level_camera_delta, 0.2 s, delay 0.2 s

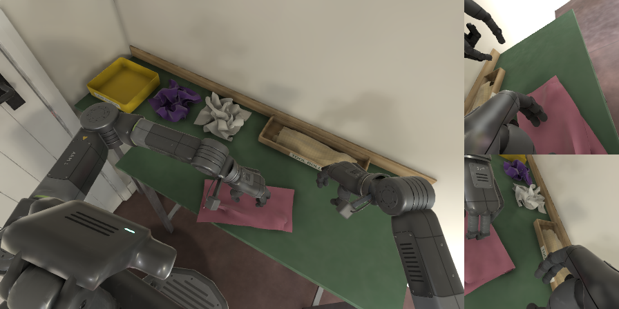R 276 637 283, 0 100 -1, -36 0 93, 36, tips 16 21 124, 24 73 125, 6 72 125, -10 40 66, -21 39 59. L 74 732 294, 1 100 0, -99 1 10, 46, tips 15 -17 124, 23 -77 125, 6 -78 125, -10 -40 66, -21 -39 60. Base. Camera 775, 3 85 52, 100 -4 0

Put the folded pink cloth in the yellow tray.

R500500501500500500501t500500500i500500500m500500500r500500500l501500500 L500502500500500500501t500500500i500500500m500500500r500499500l500500500 B500500500
